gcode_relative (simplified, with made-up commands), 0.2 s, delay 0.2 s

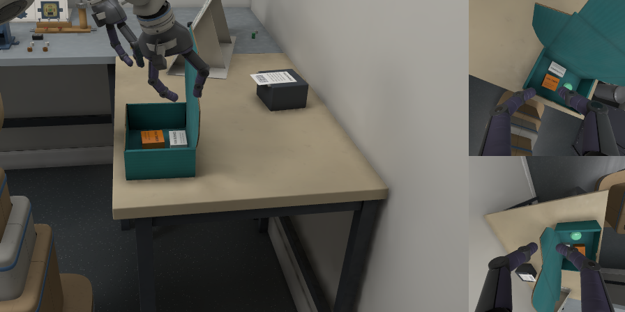R 518 -175 232, 30 19 -93, -94 25 -25, 29, tips 0 -23 146, 0 23 147. L 423 81 198, 40 -8 -91, 47 -84 28, 36, tips 0 26 146, 0 -26 146. Base. Camera 446 -1065 636, 16 84 -52, 99 -16 5

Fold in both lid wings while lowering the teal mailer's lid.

T1 G91 G1 X0.0 Y-0.5 Z0.4 A0.1 B0.4 C0.0 S29.5
T2 G91 G1 X11.2 Y18.4 Z16.1 A-5.4 B3.3 C12.8 S30.5
T2 M100 (thumb) 0.0 1.5 -1.0
T2 M100 (index) 0.0 -1.1 -0.8
